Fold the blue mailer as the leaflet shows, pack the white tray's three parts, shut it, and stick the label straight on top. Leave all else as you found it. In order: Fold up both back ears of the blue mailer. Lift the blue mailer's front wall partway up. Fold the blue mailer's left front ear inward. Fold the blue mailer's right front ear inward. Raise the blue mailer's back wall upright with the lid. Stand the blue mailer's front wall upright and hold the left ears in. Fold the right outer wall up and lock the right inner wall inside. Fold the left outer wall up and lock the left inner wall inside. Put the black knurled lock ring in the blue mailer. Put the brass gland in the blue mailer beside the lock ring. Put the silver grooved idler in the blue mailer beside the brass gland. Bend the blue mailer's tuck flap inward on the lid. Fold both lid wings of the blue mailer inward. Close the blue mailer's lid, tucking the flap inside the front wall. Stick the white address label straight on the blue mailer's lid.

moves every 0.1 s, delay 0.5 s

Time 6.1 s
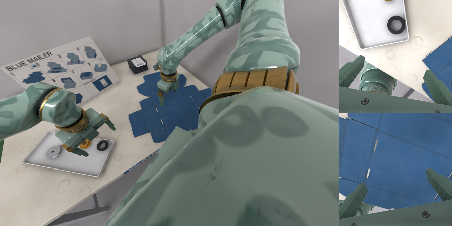C554 R499610350500600500554500584110e558512351 L435600287500600501554499584110e406525224 E443555

hold
B500500497
B500501489
B500503478
B500504467
B500505456
B500505447
B500506439
B500507432
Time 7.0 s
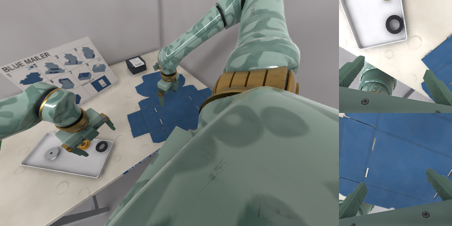C554 R499610350500600500554500584110e558512351 L435600287500600501554499584110e406525224 E443555

B500508426
R500499499 B500509422
B500509419
B500509419
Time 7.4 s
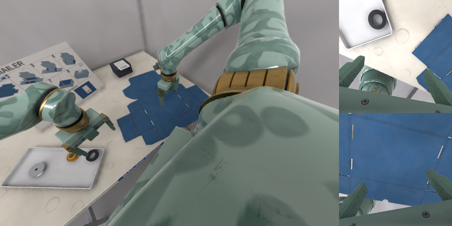C554 R499610350500600500554500584110e558512351 L435600287500600501554499584110e406525224 E443555

L501499499 B500508420
B500508422
B500508425
B500508431
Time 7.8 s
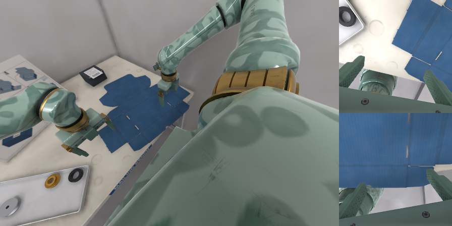C554 R499610350500600500554500584110e558512351 L435600288500600501554499584110e406525224 E443555

B500507438
B500506447
B500504456
B500503466
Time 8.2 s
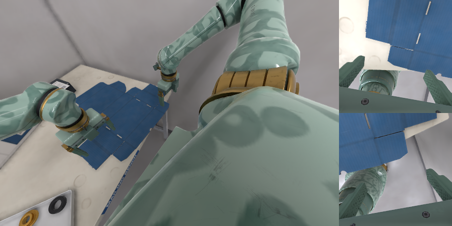C554 R499610350500600500554501584110e558512351 L436600287500600501554500584110e406525224 E443555

B500503476
B500502488
hold
hold
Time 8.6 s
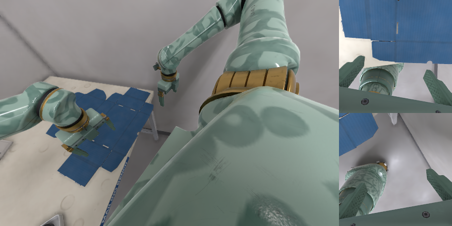C554 R499610350500600500554500584110e558512351 L436600287500600501554500584110e406525224 E443555

hold
hold
hold
E503499
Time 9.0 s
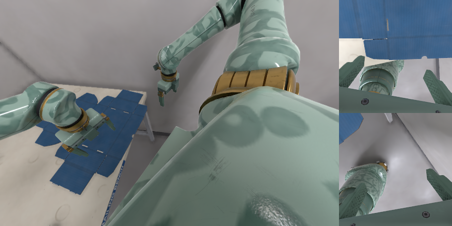C554 R499610350500600500554500584110e558512351 L436600288500600501554499584110e406525225 E443555

E519496
E548489
E582482
E613475
E633470
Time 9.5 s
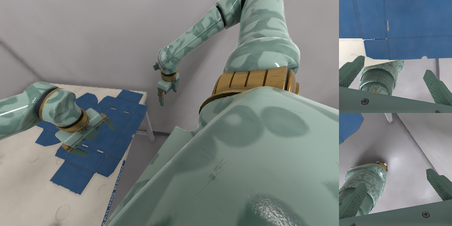C554 R499610350500600500554500584110e558512351 L436600288500600501554499584110e406525225 E444555

E640468
E631470
E609475
E575483
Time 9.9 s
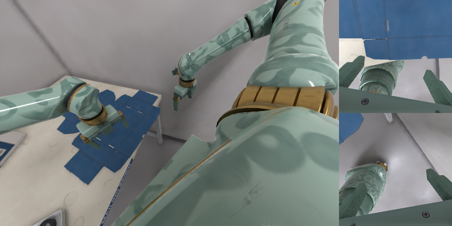C550 R541612342500600500580500560110e596514323 L460602305500600501580499560110e410527256 E464550

hold
hold
hold
hold
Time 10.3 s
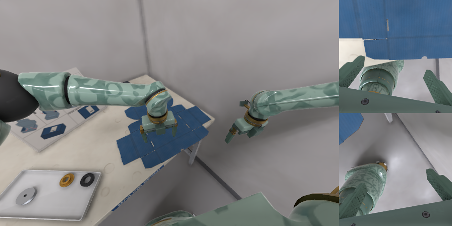C543 R590614309500600500599500516110e630517265 L501604314501600500599499515110e434529294 E492544

hold
hold
hold
hold
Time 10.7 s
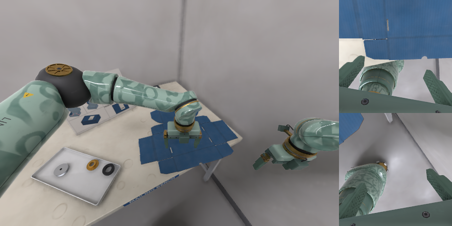C542 R601615295500600500600500502110e634517247 L513605313501600500600499501110e444530302 E500542

L502500497499499499500
L505500494497498497500
L509500490495496494500e497500500
L512499486493494492500e496499500
L516497483491492490500e495501500
L520496480488490488500e495505501
L524492477486487487500e494506501
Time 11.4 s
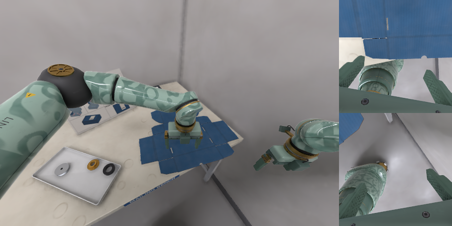C542 R601615295500600500600500502110e634517246 L514605312502600498600498503110e444531303 E500542

L527489475483485485500e493507501
L531483475481482483500e493508501
L533478476478479483500e492509501
L534472479474476483500e491509501
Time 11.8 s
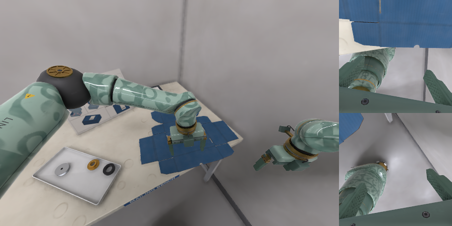C542 R601615295500600500600500502110e634517246 L522604304520597485597483518110e443531303 E500542

L535465484471473482500e490508500
L535460491468470482500e489510500
L532455500465468483500e488511500
L528454511462466484500e488512500
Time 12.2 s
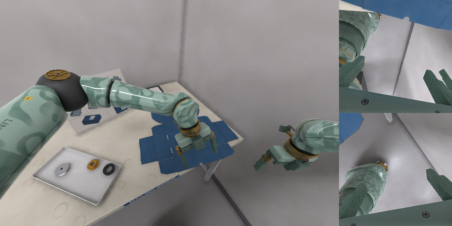C542 R601615295500600500600500502110e634517246 L534598295544584470585472545110e440534303 E500542

L523455523459464486500e487513499
L516460533456463487500e488514499
L508466542454462488500
L499476551452461489500
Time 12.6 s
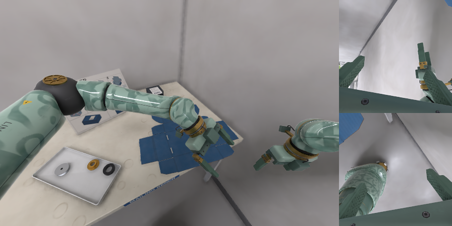C542 R601615295500600500600500502110e634517246 L548582291577553464550485585110e436537303 E500542

L491485556449461490500
L482497557447461491500e488515497
L474509553447460492500
L467523547448461494500
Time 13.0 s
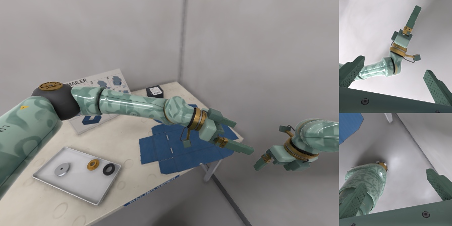C542 R601615295500600500600500502110e634517246 L555563307598518494497547588110e431541303 E500542

L461533538449462496500
L456541527451463498500
L453546514454464500500
L452548502457465502500e490512495
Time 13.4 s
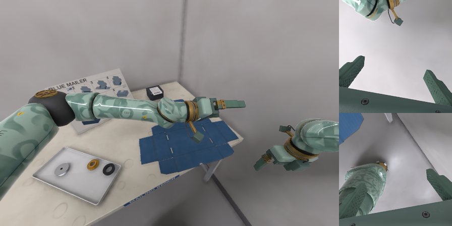C542 R601615295500600500600500502110e634517246 L549562327593515533474591531110e426547302 E500542

L452546491459467504500e491512495
L453543481462470506500e491510496
L454538475466473509500e492508496
L456532471470476510500e493507496
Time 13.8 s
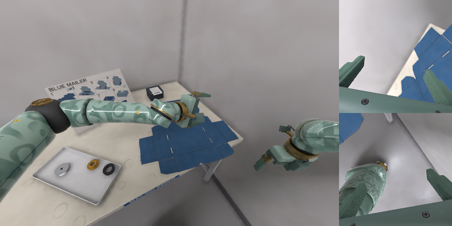C542 R601615295500600500600500502110e634518246 L529581339566549557487582444110e421552300 E500542

L459525468473479511500e493507496
L462520467476482511500e493507496
L466514469479485511500e494506496
L469511471482488511500e495505497
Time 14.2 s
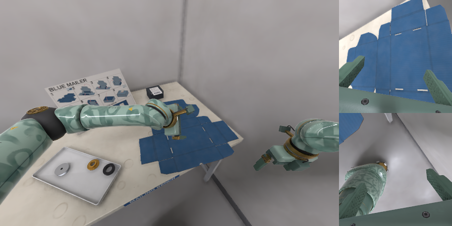C542 R601615295500600500600500502110e634518246 L511597333542578546511546412110e417556298 E500542

L473507474485490510500e496504497
L477504478488492509500e496504498
L480502481490494508500e497503498
L484501485492495507500e497503498
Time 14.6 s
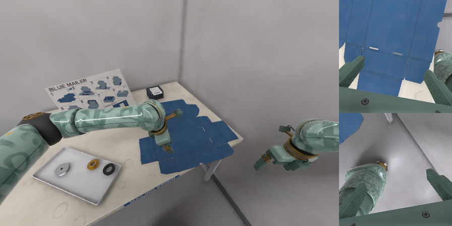C542 R601615295500600500600500502110e634518246 L496606320520595523531516407110e414560296 E500542

L488500489494496505500e498500499
L491501491496498504500e498501499
L494500495497499502500e499501499
Le500501500
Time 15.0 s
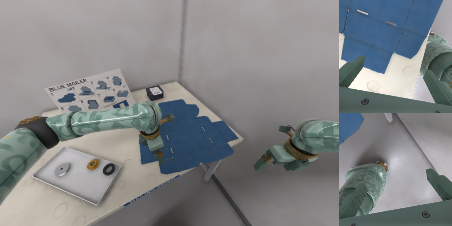C542 R601615295500600500600500502110e634518246 L486608310506600507541504409110e412561294 E500542

hold
hold
L500499499
hold
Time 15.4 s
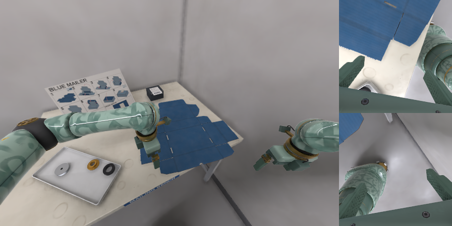C542 R601615295500600500600500502110e634518246 L481609306500600500545500411110e411562294 E500542

hold
R503499500 L500500500
R507499501501501500500
R511499501501502500500e505508489
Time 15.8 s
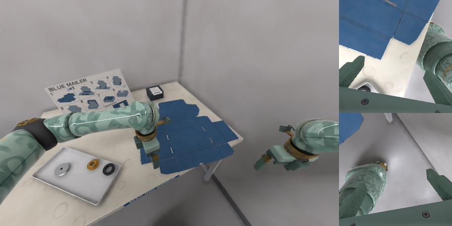C542 R601615295500600500600500502110e634517246 L481608306500600500545500411110e411562294 E500542

R513499501501502500500e507515486
R515499501501502500500e508516482
R515501502502501500500e507520483
R512503502501500501500e507526484
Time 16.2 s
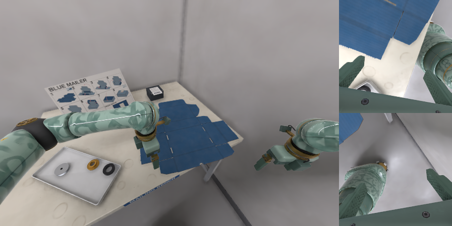C542 R603615295500600501600500501110e634518245 L481608306500600500545500411110e411562294 E500542

R509505503500499502500e506533486
R504508505500498503500e504536491
R498510509500495504500e502539496
R491510513500492504500e499541502 Le500499500
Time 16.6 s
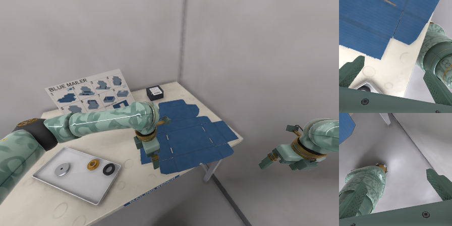C542 R608615296499600503600501498110e638525238 L481609306500600500545500411110e411562294 E500542

R484510517500490504500e496543511
R478508523501487503500e493539519
R474505526501484502500e490535526
R470500529501482501500e487530532
